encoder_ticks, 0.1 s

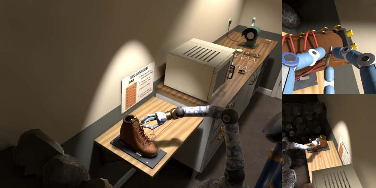R joints 51 25 39 98 79 47 -53, 665 0 1004, 72 65 -24, 67 -57 46, 25, tips 0 -16 147, 13 8 147, -26 15 146. Torso joints 329. Base. Camera 121 1125 2038, 38 -75 -54, -87 -48 5
2627,2333,2488,3166,2944,2587,1447,25,0,-16,147,13,8,147,-26,15,146,329,0,0,2048

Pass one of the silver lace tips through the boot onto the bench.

2629,2330,2491,3179,2962,2577,1437,25,0,-16,147,13,8,147,-26,15,146,329,0,0,2048
